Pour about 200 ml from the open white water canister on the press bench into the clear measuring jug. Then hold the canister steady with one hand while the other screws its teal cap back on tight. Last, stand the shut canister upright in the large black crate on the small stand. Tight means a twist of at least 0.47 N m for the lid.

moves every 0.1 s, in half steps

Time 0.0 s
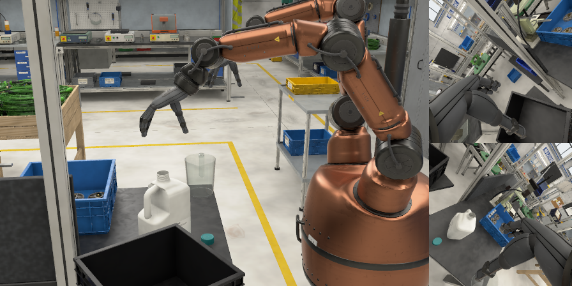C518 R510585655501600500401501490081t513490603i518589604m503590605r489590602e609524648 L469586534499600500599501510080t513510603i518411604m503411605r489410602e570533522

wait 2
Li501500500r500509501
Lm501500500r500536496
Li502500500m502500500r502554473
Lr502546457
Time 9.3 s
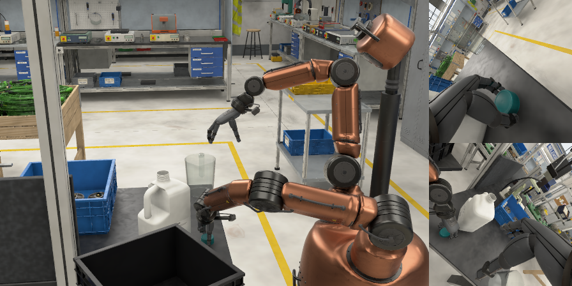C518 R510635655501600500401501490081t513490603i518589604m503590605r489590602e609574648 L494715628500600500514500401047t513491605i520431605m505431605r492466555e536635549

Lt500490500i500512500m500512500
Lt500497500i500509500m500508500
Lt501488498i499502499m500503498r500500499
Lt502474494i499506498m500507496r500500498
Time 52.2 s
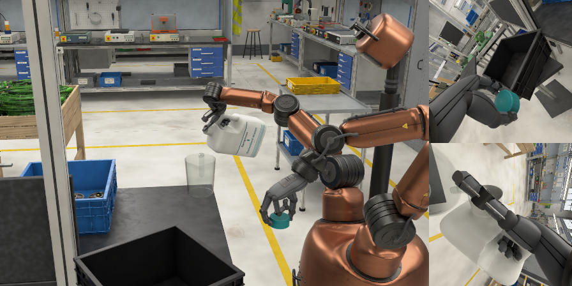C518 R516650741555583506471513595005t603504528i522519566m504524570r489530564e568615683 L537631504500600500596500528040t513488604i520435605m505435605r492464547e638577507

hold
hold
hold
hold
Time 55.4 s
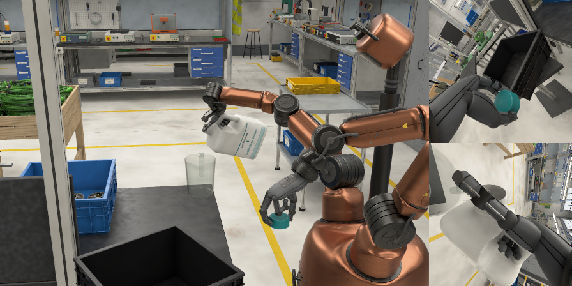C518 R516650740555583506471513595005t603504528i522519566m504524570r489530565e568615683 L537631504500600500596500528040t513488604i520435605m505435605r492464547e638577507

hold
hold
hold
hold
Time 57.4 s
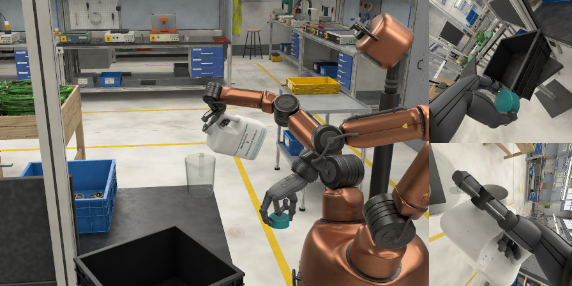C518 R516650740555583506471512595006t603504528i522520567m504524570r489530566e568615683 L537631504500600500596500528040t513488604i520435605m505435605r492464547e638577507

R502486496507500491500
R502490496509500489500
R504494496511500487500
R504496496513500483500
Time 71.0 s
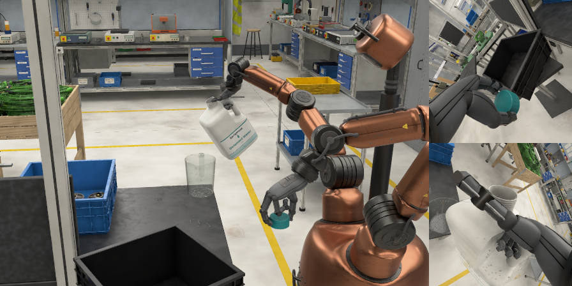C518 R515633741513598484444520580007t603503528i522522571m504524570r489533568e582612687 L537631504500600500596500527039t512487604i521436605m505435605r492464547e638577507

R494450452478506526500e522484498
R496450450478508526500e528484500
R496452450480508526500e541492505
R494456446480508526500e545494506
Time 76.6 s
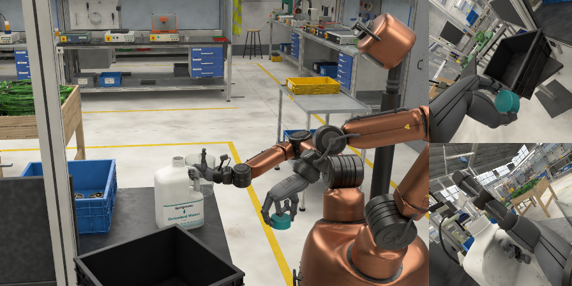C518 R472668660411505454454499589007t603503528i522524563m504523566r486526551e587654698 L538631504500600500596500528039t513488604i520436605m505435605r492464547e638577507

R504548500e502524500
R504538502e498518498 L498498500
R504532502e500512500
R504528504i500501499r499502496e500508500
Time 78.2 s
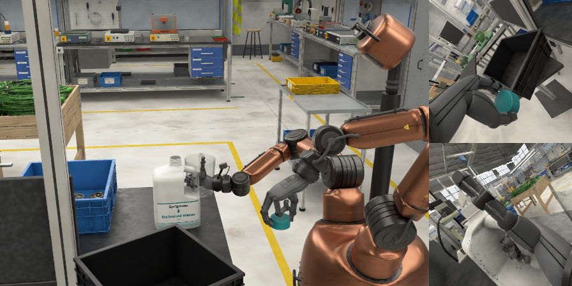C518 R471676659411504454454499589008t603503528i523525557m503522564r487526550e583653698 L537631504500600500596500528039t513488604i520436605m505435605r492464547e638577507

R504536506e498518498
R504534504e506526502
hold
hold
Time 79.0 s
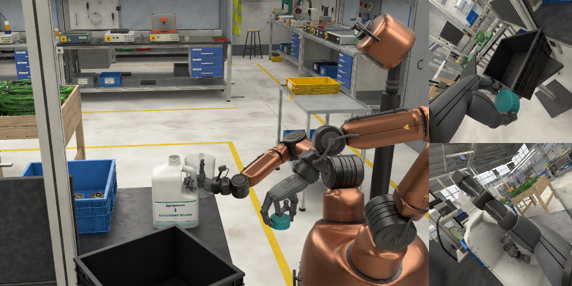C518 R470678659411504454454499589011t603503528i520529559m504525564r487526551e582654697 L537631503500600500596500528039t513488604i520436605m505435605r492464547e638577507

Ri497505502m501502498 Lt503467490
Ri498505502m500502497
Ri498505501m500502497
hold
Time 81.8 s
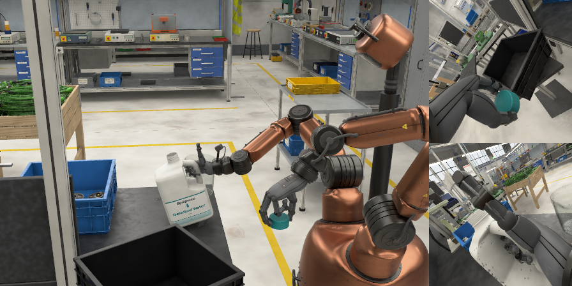C518 R473667662415523452454513588015t603504528i517535563m505528560r485526548e585628695 L537631504500600500596500528039t513488604i520436605m505435605r492464547e638577507

R519438512510498469500
R524436518510498469500m500502497
R528432524510496471500
R531432532510496473500m500502497 L504500498
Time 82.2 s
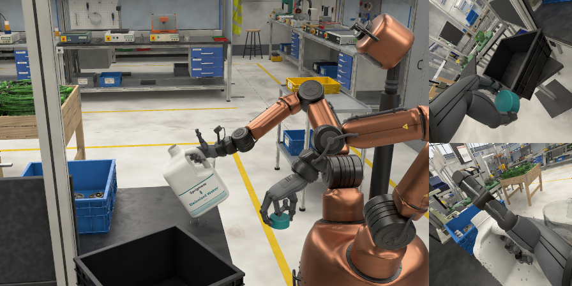C518 R477656666423541451455518587016t603504528i517535563m505529558r486526549e590602683 L537631504500600500596500528039t513488604i520436605m505435605r492464547e638577507

R536436543510496473500m500503498
R544440549512496473500m500503498
R550440550512496473500r500502496
R552438552512496473500
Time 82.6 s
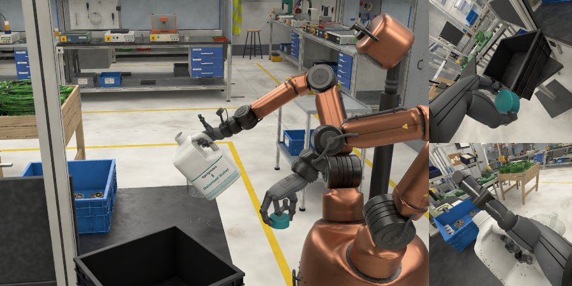C518 R485646676432555452455521587017t603504528i517535563m504530558r486526549e595583664 L537631504500600500596500528039t513488604i520436605m505435605r492464547e638577507

R552436552512496475500m500502496
R559440555512498475500
R563450559512498475500m500501495
R561458561514496475500
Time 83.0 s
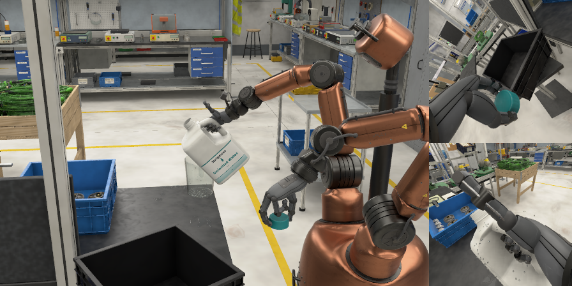C518 R494637688441566453456523587016t603504528i517535562m504530557r486526550e596576651 L537631504500600500596500528039t513488604i520436605m505435605r492464547e638577507

R557466564514496477500
R547476564512496479500m501502496
R541488565512496481500
R544496567512496481500
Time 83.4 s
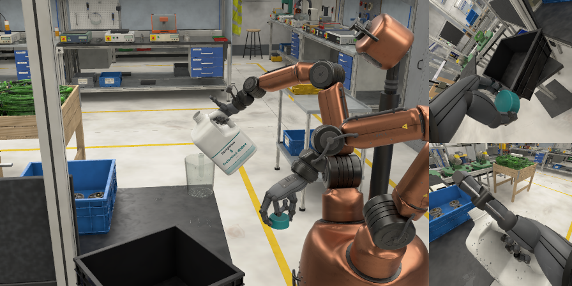C518 R503635702450574455456523587016t603504528i517534561m505529556r486527551e596577653 L537631504500600500596500528039t513488604i520436605m505435605r492464547e638577507

R550496570514496481500m500504499
R550494570515496483500m499504500e511518537
R544496569515496483500m499504500e511522541
R540498567515496483500
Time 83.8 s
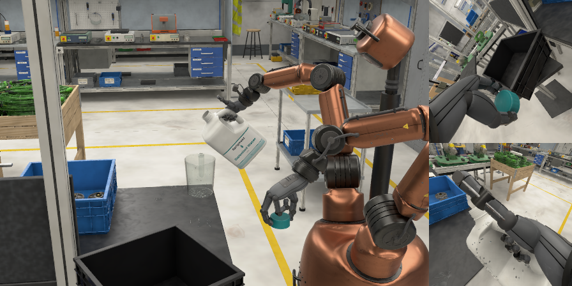C518 R512638717458581459456522587016t603504528i517534561m504531559r486527552e599581662 L537631504500600500596500527039t513488604i520436605m505435605r492464547e638577507

R535498563514494481500m499503498
R539496565514496481500m500502496
R539496561514496481500
R531498556515496483500m502501495
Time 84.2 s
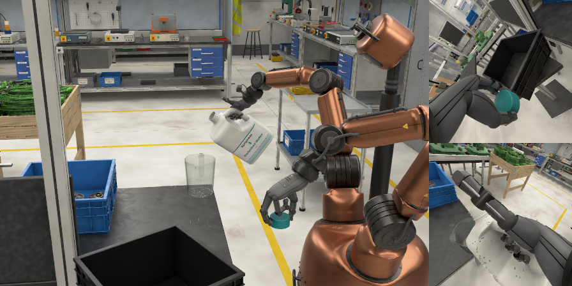C518 R520641731467587462455521587016t603504528i517534561m504530558r486527552e600587671 L537630504500600500596500527039t513488604i520436605m505435605r492464547e638577507

R518500545516496481500m502501495e494526531
R511500539516496481500m502501494e492526529
R509500533518498480500e486520519
R504500526516498481500e481516514
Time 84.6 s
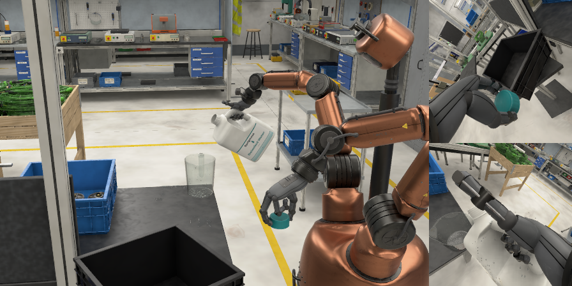C518 R522645740477592468455519587015t603504528i517534560m506529557r486527552e599594678 L537631504500600500596500528039t513488604i520436605m505435605r492464547e638577507

R499496516515498483500m499502497e483512509
R497494508513498487500e486508505
R500490504513498489500m498504500
R504486502511500489500m499505501
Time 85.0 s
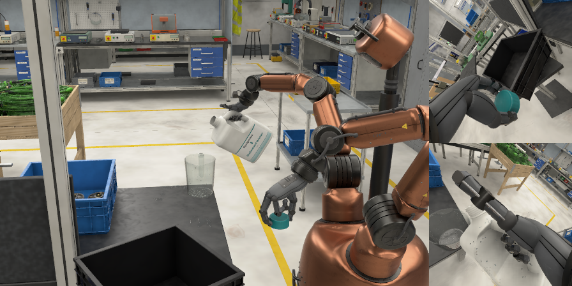C518 R521648743481594471454518587016t603504528i517534560m504529558r486527553e598598681 L537631504500600500596500528039t513488604i520436605m505435605r492464547e638577507

Rm499505501
hold
Rm500503499
R504484496m501502497
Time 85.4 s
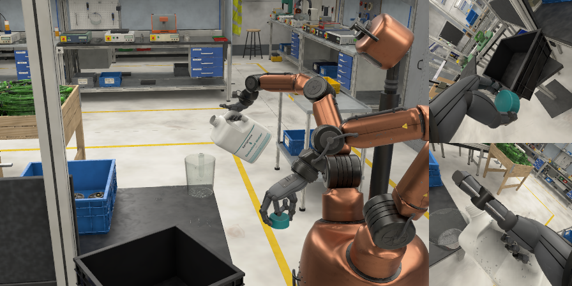C518 R521648743482594471455518587016t603504528i517534560m504530559r486527554e597598681 L537631504500600500596500528039t513488604i520436605m505435605r492464547e638577507

hold
hold
hold
hold
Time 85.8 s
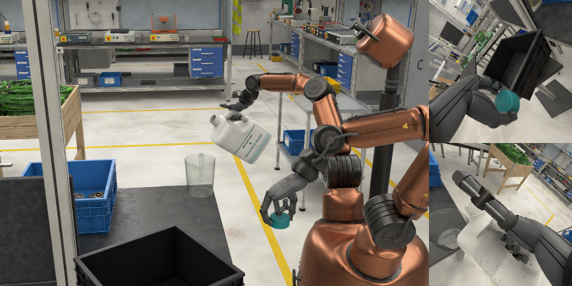C518 R521648743481594471455518587016t603504528i517534560m505530558r486527554e597598681 L537631504500600500596500528039t513488604i520436605m505435605r492464547e638577507

hold
hold
hold
hold
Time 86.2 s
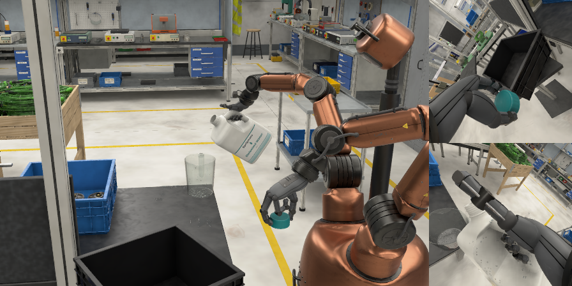C518 R521647743481594471455518587016t603504528i517534560m505530558r486527555e597597681 L537631504500600500596500528039t513488604i520436605m505435605r492464547e638577507

hold
R506482498507498491500
R502480498507496491500
R496478494507494489500
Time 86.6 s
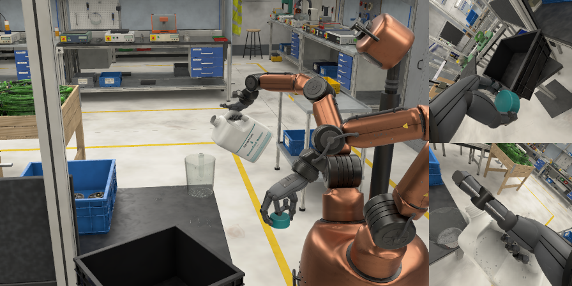C518 R521647743483594471453518587016t603504528i517534560m505530558r486527554e597598681 L537630505500600500596500527039t513488604i520436605m505435605r492464547e638577507

R491478493509492489500
R494476495511492487500
R496474496511490485500
R494474495511490485500
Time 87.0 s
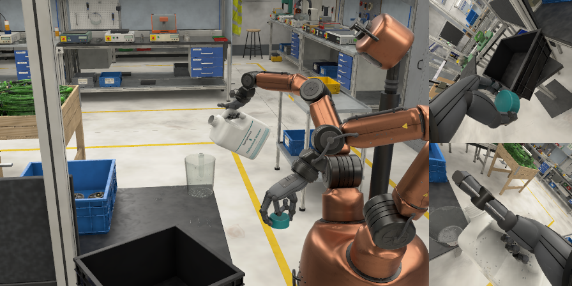C518 R519646743489596473449518584016t603504528i517534561m505530558r486527554e594599682 L537631504500600500596500528039t513488604i520436605m505435605r492464547e638577507

R489478493511490485500
R490482495513490485500
R494486500513490485500e480510504
R498490504513490485500e480514506
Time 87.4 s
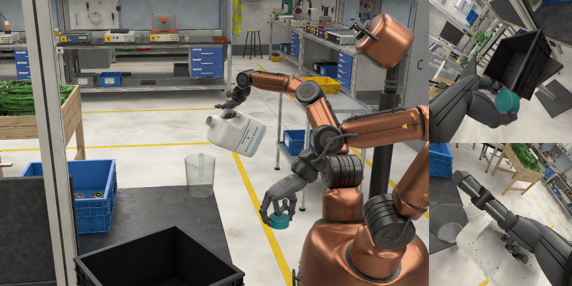C518 R517645743498597476444519581016t603504528i517534560m505530558r486527555e590602683 L537631504500600500596500528039t513488604i520436605m505435605r492464547e638577507

R496492502513490487500
R494492500513490487500
R494490500513492487500
R498492502515494485500
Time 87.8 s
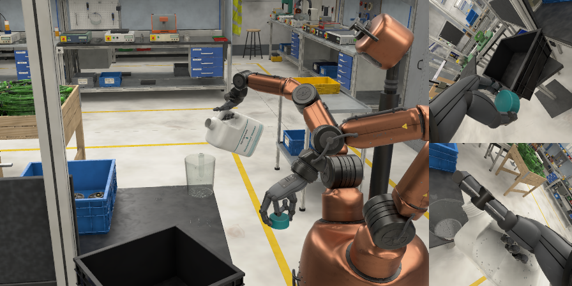C518 R515647744504598479440519578016t603504528i517534560m505530558r486527555e587605685 L537631504500600500596500528039t513488604i520436605m505435605r492464547e638577507

R498490502515494485500
R498488502515494485500
R496486496513494487500e482504497
R494488495515496487500e486504497
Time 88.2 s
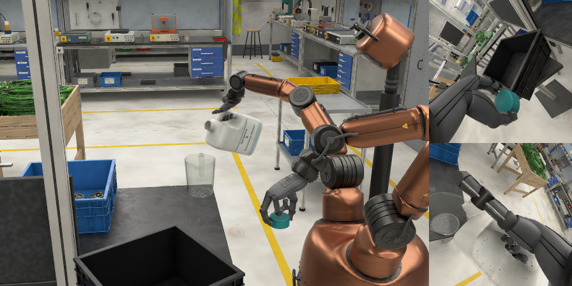C518 R515649745512598484438520576016t603504528i517534560m504530558r486527556e584607685 L537631504500600500596500527039t513488604i520436605m505435605r492464547e638577507

R496486496515498487500
R498484496515498487500
R502484498515498485500
R500486496515498487500
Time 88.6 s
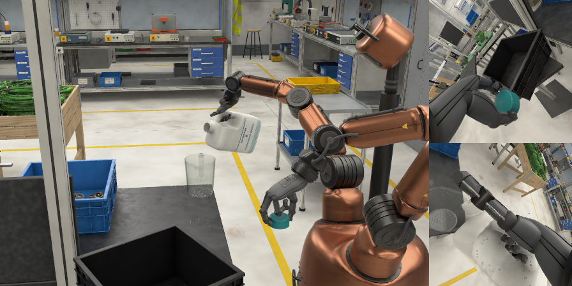C518 R514649746519598489438520576016t603504528i517534560m504530558r487527556e581609685 L537631504500600500596500528039t513488604i520436605m505435605r492464547e638577507

R500486496513498489500
R498484494513498489500e492500497
hold
R500484494
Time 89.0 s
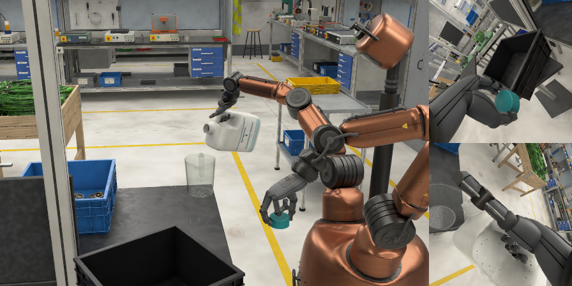C518 R513649745522597492438520576016t603504528i517534560m504530558r487527556e580609685 L537631504500600500596500528039t513488604i520436605m505435605r492464547e638577507

hold
hold
R504482498
hold
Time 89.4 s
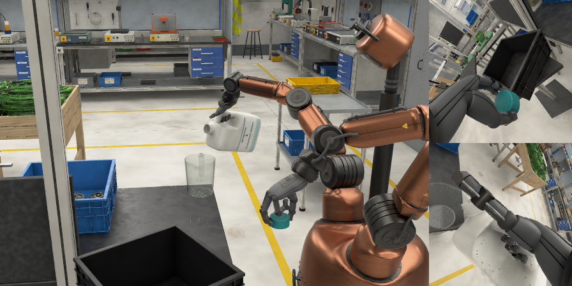C518 R514649746522597492438520576016t603504528i517534560m504530558r487527556e581609685 L537631504500600500596500528039t513488604i520436605m505435605r492464547e638577507

hold
hold
hold
hold
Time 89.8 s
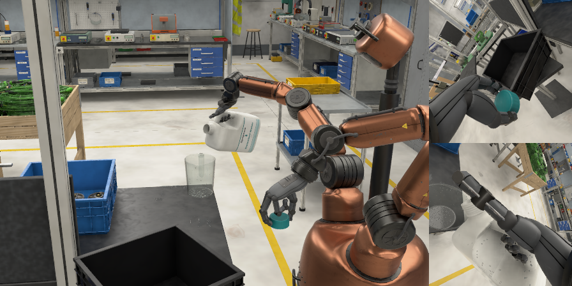C518 R513649745522597492438520576016t603504528i517534560m504530558r487527556e580609685 L537631504500600500596500528039t513488604i520436605m505435605r492464547e638577507

hold
hold
hold
hold
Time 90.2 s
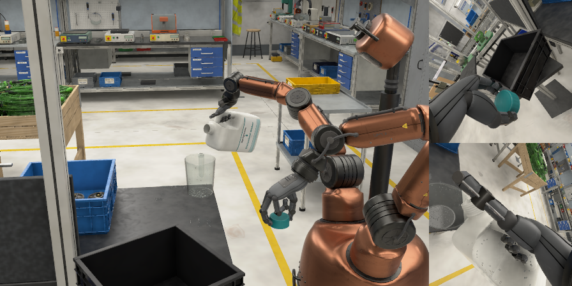C518 R514649746522597492438520576016t603504528i517534560m504530558r487527556e581609685 L537631505500600500596500527039t513488604i520436605m505435605r492464547e638577507

hold
hold
hold
hold
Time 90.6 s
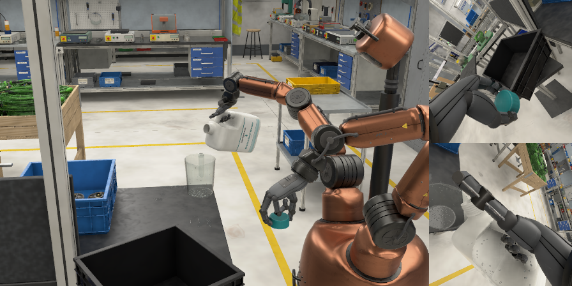C518 R513649746522597492438520576015t603504528i517534560m504530558r487527556e580609685 L537631504500600500596500528039t513488604i520436605m505435605r492464547e638577507

hold
hold
hold
hold
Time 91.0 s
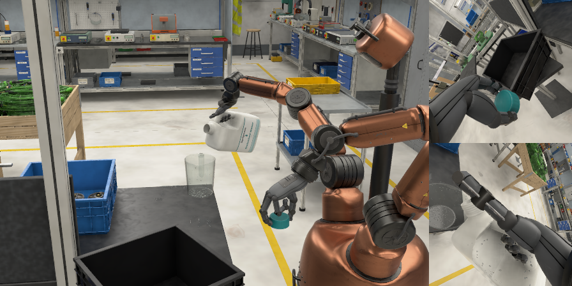C518 R514649746522597492438520576015t603504528i517534560m504530558r487527556e581609685 L537631504500600500596500527039t513488604i520436605m505435605r492464547e638577507

hold
hold
hold
hold
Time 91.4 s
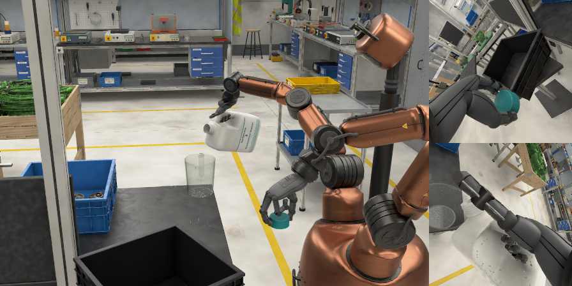C518 R514649746522597492438520576015t603504528i517534560m504530558r487527556e581609685 L537631504500600500596500527039t513488604i520436605m505435605r492464547e638577507

hold
hold
hold
hold
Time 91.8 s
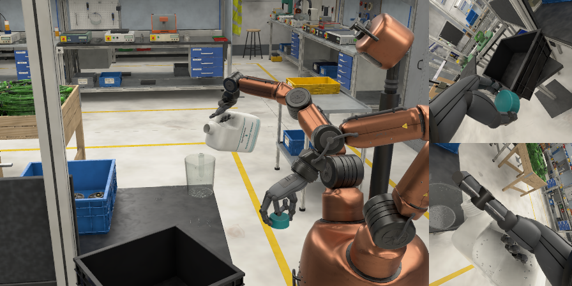C518 R514649746522597492438520576015t603504528i517534560m504530558r487527556e581609685 L537631504500600500596500527039t513488604i520436605m505435605r492464547e638577507

hold
R502482496509500493500
R500484496511500491500
R500484496511500491500
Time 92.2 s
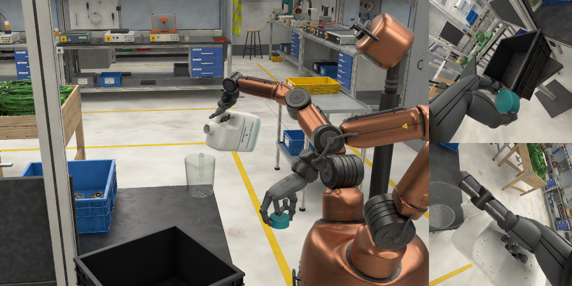C518 R513650746524597493439521576015t603504528i517534560m504530558r487527556e580610685 L537631504500600500596500528039t513488604i520436605m505435605r492464547e638577507

R498484496513498491500
R498484496515498489500
R498486496515500487500e483502493
R498486498517500487500e484504495
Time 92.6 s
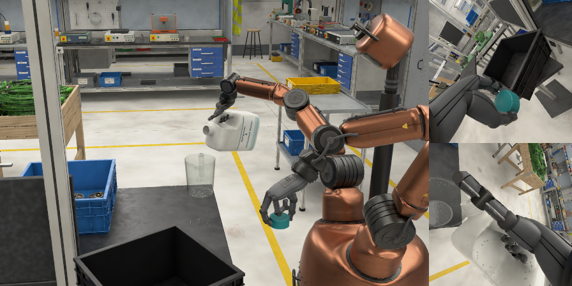C518 R513650746529596497439520577015t603504528i517533559m504530558r487528556e578610685 L537631504500600500596500528039t513488604i520436605m505435605r492464547e638577507

R498486498517500487500e483500493
R498484496517500487500
R498484494515500487500
R498486496515500487500
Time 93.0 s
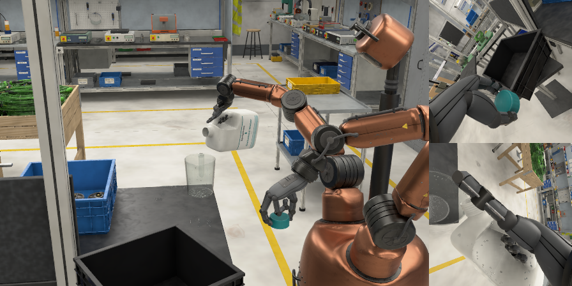C518 R512650746534594503440520578015t603503528i517533559m504530558r487528557e576611684 L537631504500600500596500528039t513488604i520436605m505435605r492464547e638577507

R500486498513500487500e486504495
R500486496513500489500e490504499
hold
hold
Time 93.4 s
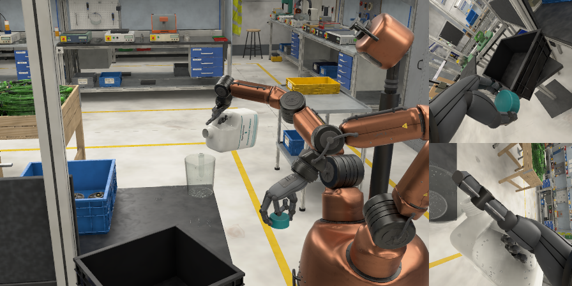C518 R512651747537593505441520578015t603503528i517533559m504530558r487528557e575613685 L537631504500600500596500528039t513488604i520436605m505435605r492464547e638577507

hold
hold
hold
hold
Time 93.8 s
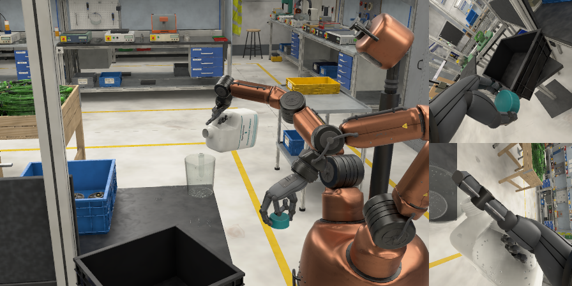C518 R512651747537593505441520578015t603504528i517533559m504530558r487528557e575613685 L537631504500600500596500528039t513488604i520436605m505435605r492464547e638577507

hold
hold
hold
hold
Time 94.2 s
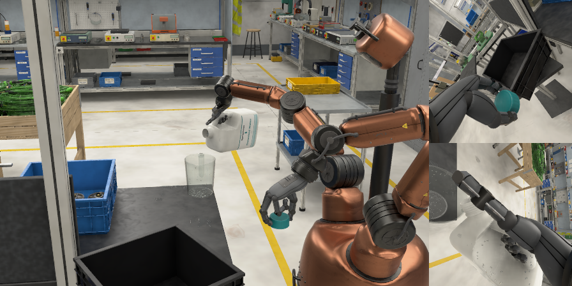C518 R512651747537593505441520578015t603504528i517533559m504530558r487528557e575613685 L537631504500600500596500528039t513488604i520436605m505435605r492464547e638577507

hold
hold
hold
R500482496509500493500
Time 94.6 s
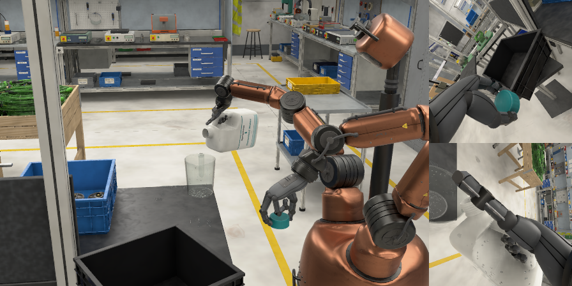C518 R512651747538593505441520578015t603503528i517533559m504530558r487528557e575613685 L537631504500600500596500528039t513488604i520436605m505435605r492464547e638577507

R500482496511500491500
R498482494513500491500
R497482492513500491500
R499480492513500491500
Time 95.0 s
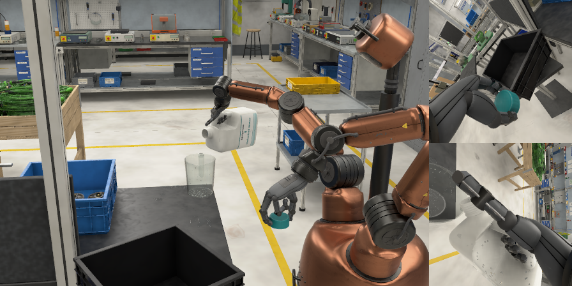C518 R512651747540591508442519579015t603503528i517533559m504530558r487528557e573613684 L537631504500600500596500528039t513488604i520436605m505435605r492464547e638577507

R500480494511500491500
hold
hold
hold
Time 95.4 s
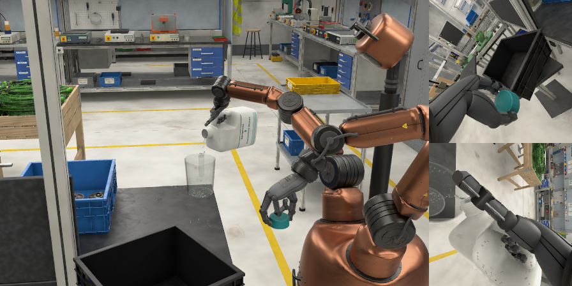C518 R511650747542591509442519579015t603503528i517533559m504530558r487528557e572613684 L537631504500600500596500528039t513488604i520436605m505435605r492464547e638577507

hold
hold
hold
hold
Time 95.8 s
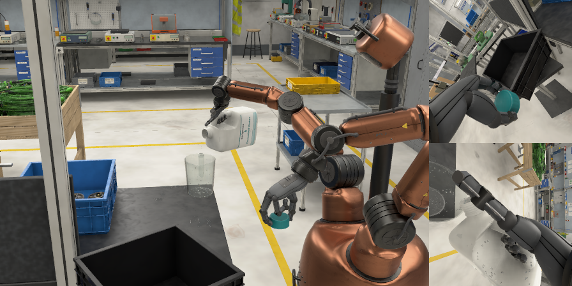C518 R511650747542591509442519579015t603503528i517533559m504530558r487528557e573613684 L537631504500600500596500528039t513488604i520436605m505435605r492464547e638577507

hold
hold
hold
R500484494509500493500
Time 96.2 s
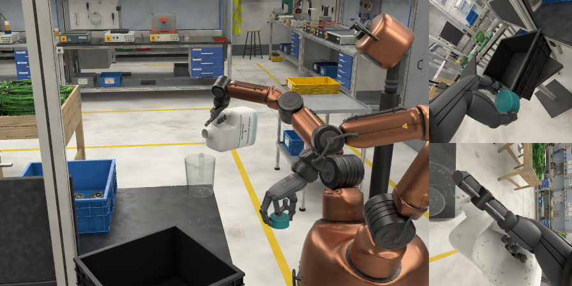C518 R511650747542591509442519579015t603503528i517533559m504530558r487528557e573613684 L537631504500600500596500528039t513488604i520436605m505435605r492464547e638577507

R500484494511500493500
R500482494511500491500
R500482494513502491500
R499482492513502491500
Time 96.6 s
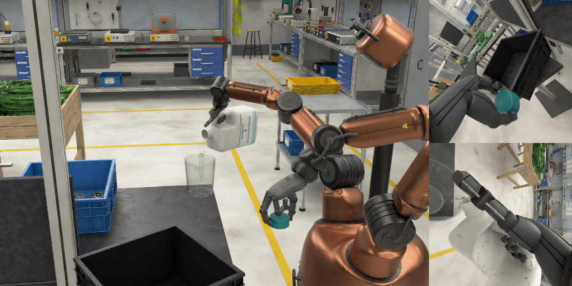C518 R511650746544589511443519580015t603503528i517533559m504530558r487528557e572613683 L537631504500600500596500528039t513488604i520436605m505435605r492464547e638577507

R499482492511500491500e492504497
hold
hold
hold
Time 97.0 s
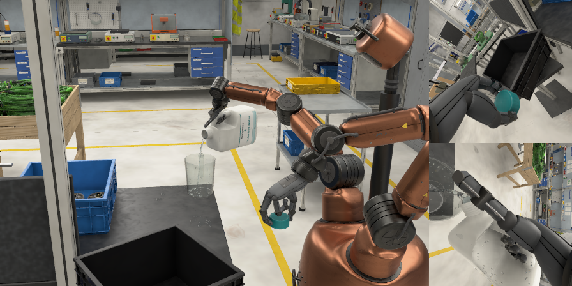C518 R511650746545588511443519580015t603503528i517533559m504530558r487528557e571614684 L537631504500600500596500528039t513488604i520436605m505435605r492464547e638577507

hold
hold
hold
hold
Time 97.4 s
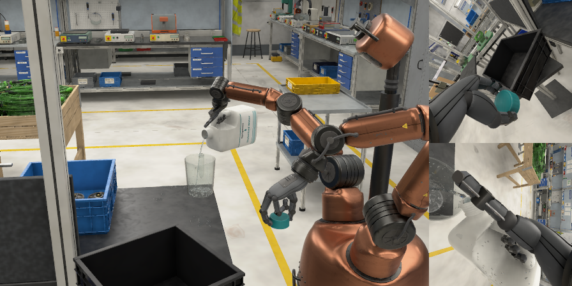C518 R511650746545588511443519580015t603503528i517533559m504530558r487528557e571614684 L537631504500600500596500528039t513488604i520436605m505435605r492464547e638577507

hold
hold
hold
R502484496
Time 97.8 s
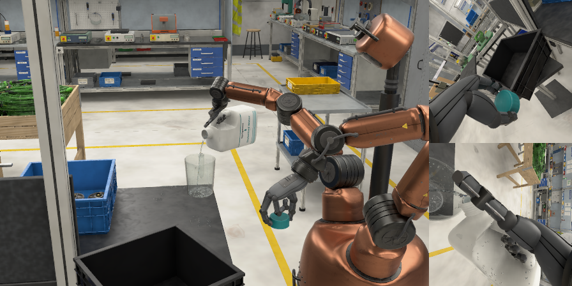C518 R511650746545588511443519580015t603503528i517533559m504530558r487528557e571614684 L537631504500600500596500528039t513488604i520436605m505435605r492464547e638577507

R502488496509500493500
R500492494
R500492494511500493500
R500490494511498493500
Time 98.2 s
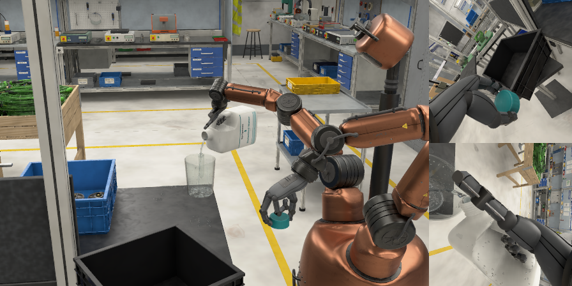C518 R511651746547588513443518580015t603503528i517533559m504530558r487528557e571614684 L537631504500600500596500528039t513488604i520436605m505435605r492464547e638577507

R502488496
hold
hold
hold
